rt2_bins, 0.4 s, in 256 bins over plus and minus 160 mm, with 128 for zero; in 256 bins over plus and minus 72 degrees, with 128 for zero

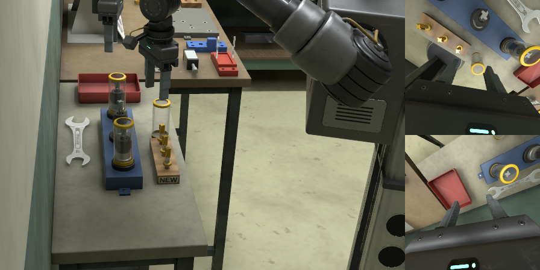R 631 -148 194, 0 0 -100, -12 99 0, 62. L 480 -4 150, 0 0 -100, 64 -77 0, 62. Base. Camera 210 1352 786, 10 -87 -48, -99 -15 7

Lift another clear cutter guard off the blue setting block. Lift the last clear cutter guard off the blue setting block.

0 112 164 123 128 128 72 112 140 192 155 128 128 81 112 128 128 128
